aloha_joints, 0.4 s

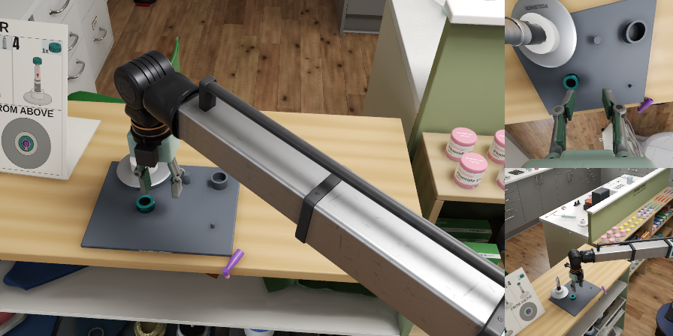R joints 38 95 204 204 0 -95 -120, 731 -532 79, 0 0 -100, -99 14 0, 45. Torso joints 608. Camera 537 109 762, 4 -72 -70, -100 -7 2
[0.663, 1.650, 0.204, 0.204, 0.001, -1.650, -2.092, 0.47, 0.608]

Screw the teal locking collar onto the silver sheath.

[0.645, 1.642, 0.221, 0.221, 0.001, -1.642, -1.575, 0.47, 0.608]
